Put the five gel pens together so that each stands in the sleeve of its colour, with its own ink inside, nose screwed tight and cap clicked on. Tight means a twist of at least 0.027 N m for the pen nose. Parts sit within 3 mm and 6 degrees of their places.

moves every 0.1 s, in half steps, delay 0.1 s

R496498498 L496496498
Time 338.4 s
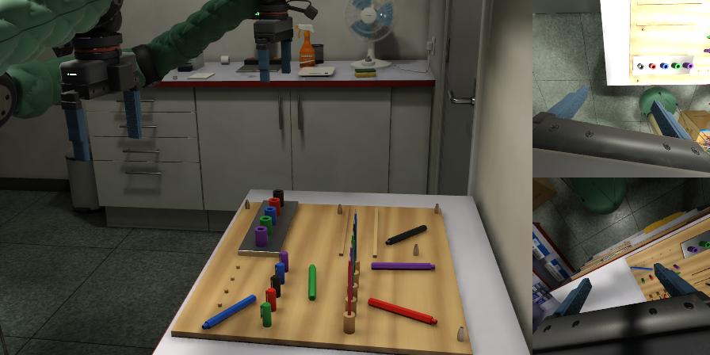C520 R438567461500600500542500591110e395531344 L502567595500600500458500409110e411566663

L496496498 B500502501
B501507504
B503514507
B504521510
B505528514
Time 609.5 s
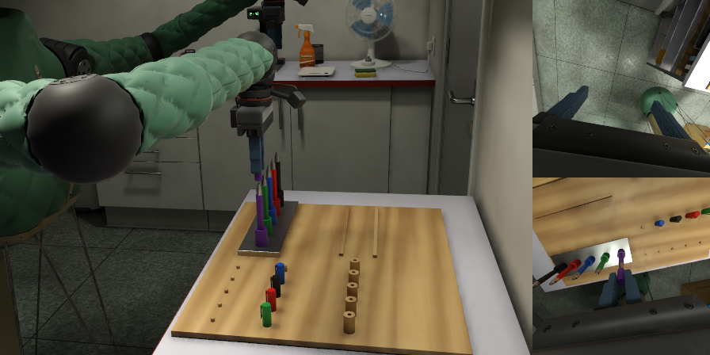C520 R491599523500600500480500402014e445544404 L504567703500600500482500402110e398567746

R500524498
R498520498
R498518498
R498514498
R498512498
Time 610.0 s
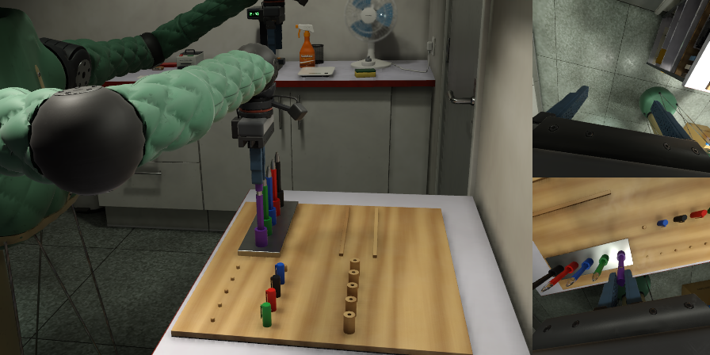C520 R491605523499600500480500402014e446548404 L504567703500600500482500402110e398567746

R496510498
R498508498
R498508498
R498508498
hold
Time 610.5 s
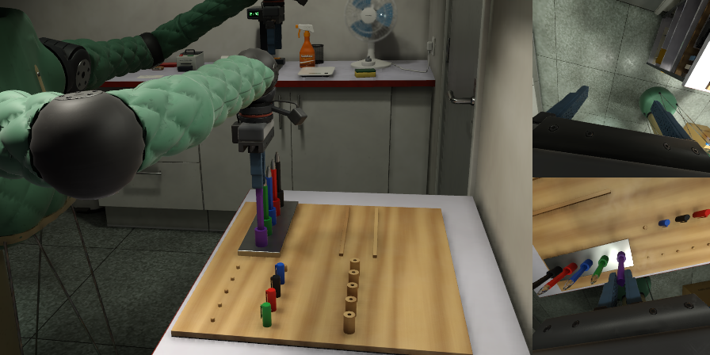C520 R491606523500600500480500402014e446548404 L504567703500600500482500402110e398567746

hold
R498504498
R498500498500498500512
hold
hold
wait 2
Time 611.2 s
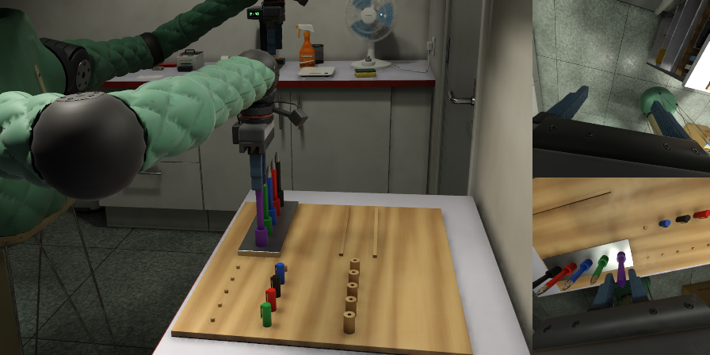C520 R491607523499600500481500402026e446548404 L504567703500600500482500402110e398567746

hold
R498468498
R499444494e500472504
R505440471e484468486
R512458442
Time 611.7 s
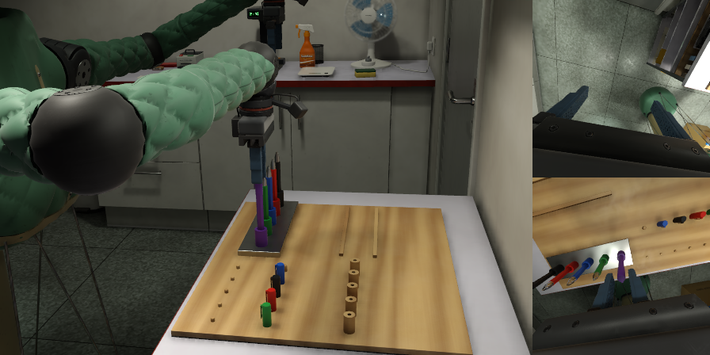C520 R491600522499600500481500402026e444543403 L504567703500600500482500402110e398567746

R518502420
R522538407
R522564407
R521570411500502498500
R516570424
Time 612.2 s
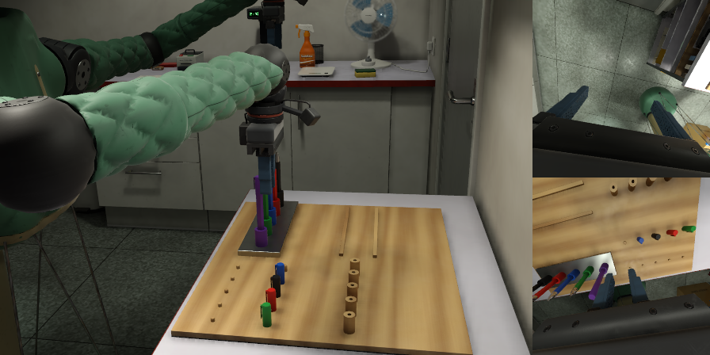C520 R496606501499600500481500402026e431550391 L504566703500600500482500402110e398567746

R514570438e476534478
R510562459
R505558471
R501548486
R499536494
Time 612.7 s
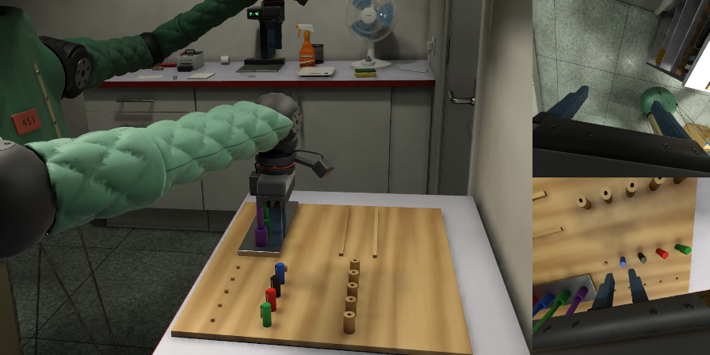C520 R499624489500600500480500402026e426558386 L504567703500600500482500402110e398567746

R498522500
R498516500
R498508498
R498502498
hold
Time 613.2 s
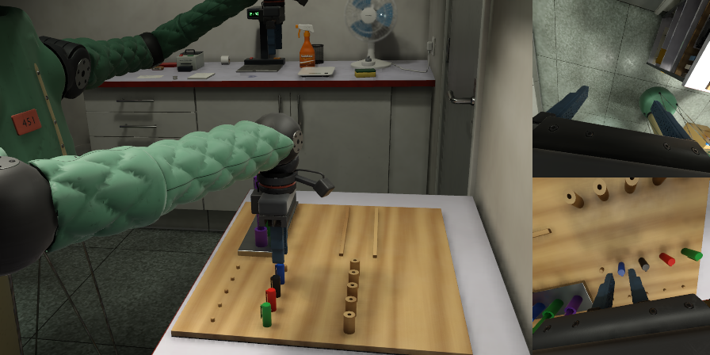C520 R499629489500600500481500402026e426560386 L504567703500600500482500402110e398567746

hold
R498498498
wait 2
R498512498
R496526498
R496532498
R498526498
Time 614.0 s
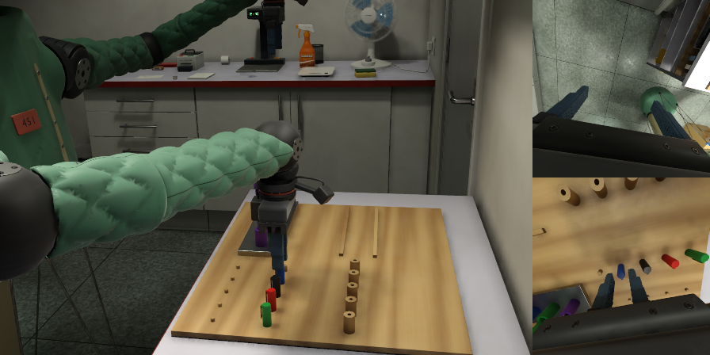C520 R499633489500600500481500402026e426562386 L504567703500600500482500402110e398567746

R500518500
R498510500
hold
hold
R498496498500500500474
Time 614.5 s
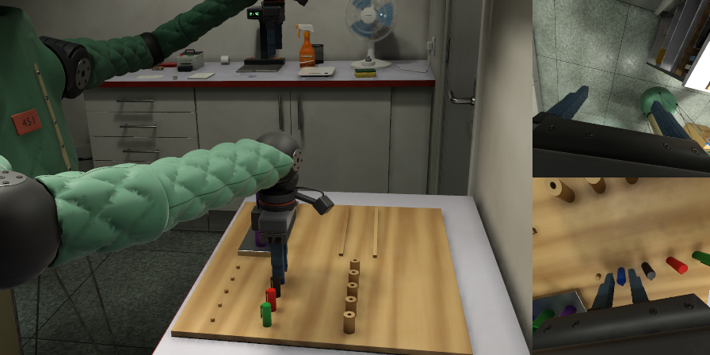C520 R499636489500600500481500402026e426564386 L504567703500600500482500402110e398567746

hold
hold
hold
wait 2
R498464498e506480503
R498428502e509464505
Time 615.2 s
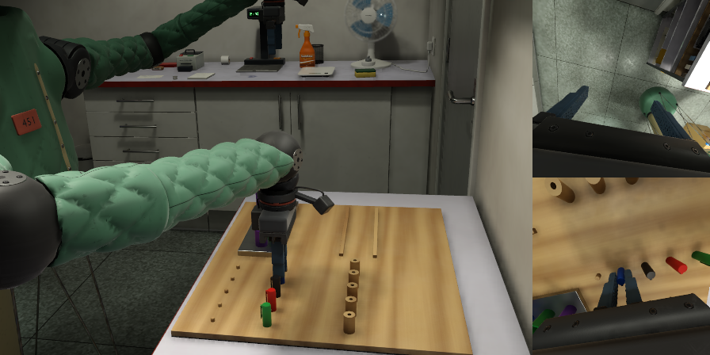C520 R499636489500600500481500402014e426563386 L504567703500600500482500402110e398567746

R498390518e515452512 Le504488500
R494378541e531452525
R491380567e546448539
R491392587e560448554
R489410604e572452571
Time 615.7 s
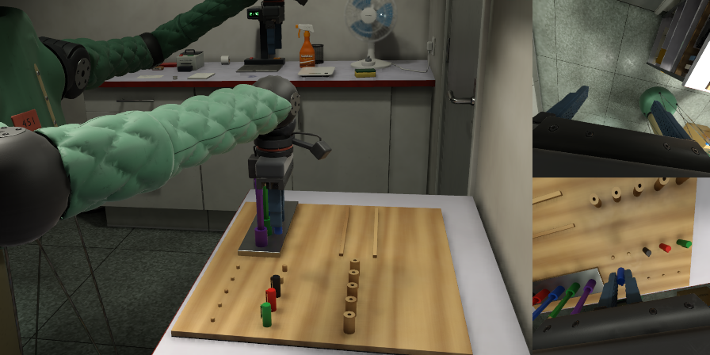C520 R498606502500600500481500402014e434549393 L503567703500600500482500402110e398568746

R490418614
R487434620
R487442626
R487458622
R488474612
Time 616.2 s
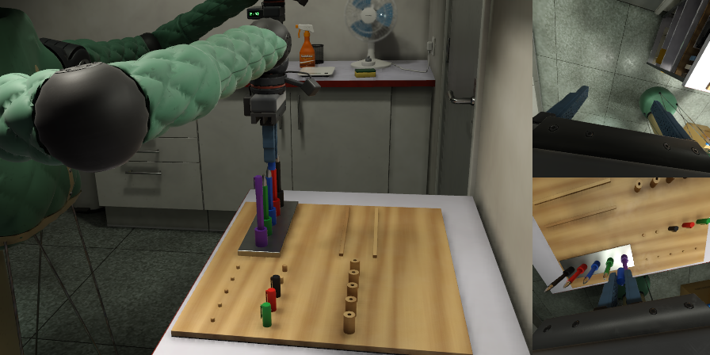C520 R497591530500600500480500402014e453539414 L504567703500600500482500402110e399567746

R489498590e553494581
R491518569
R494532539
R496536515
R498530500
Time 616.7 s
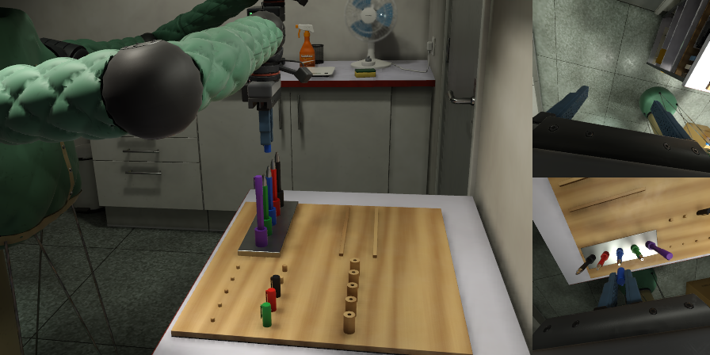C520 R495594548500600500480500402014e461540426 L504567703500600500482500402110e399567746

R498518498
R498510498
hold
R498500498
hold
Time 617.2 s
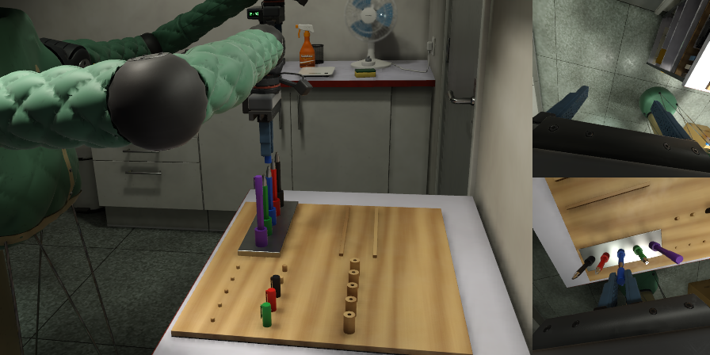C520 R495598548500600500481500402014e461542426 L504567703500600500482500402110e398567746

hold
R498510498
R498520498
R498524498
R500520498
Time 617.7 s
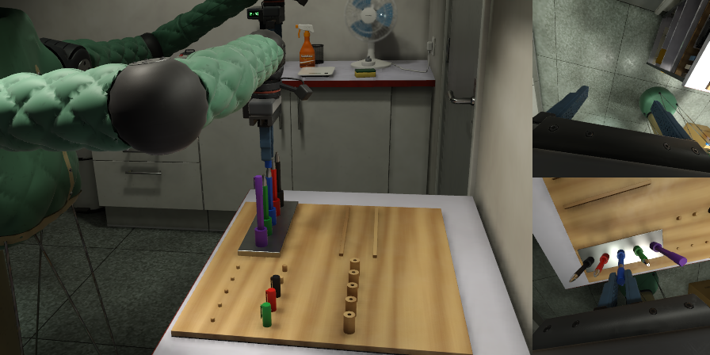C520 R495603548500600500481500402014e461544426 L504567703500600500482500402110e399567746

R498518498
R498514498
R498512498
R498510498
R498508498
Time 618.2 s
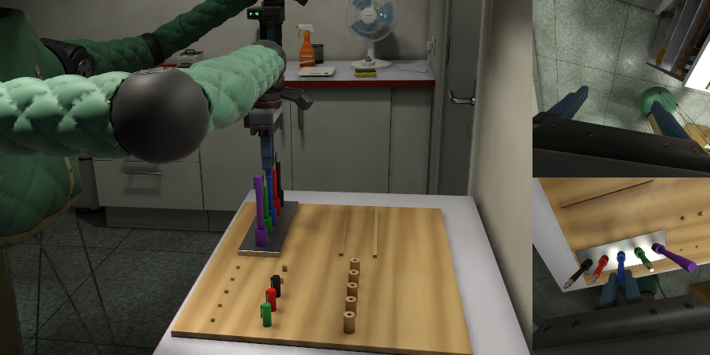C520 R496606548500600500481500402014e462546426 L504567703500600500482500402110e399567746

R498508498
hold
R498506498
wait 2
R498502498
R498498498500500500512
hold
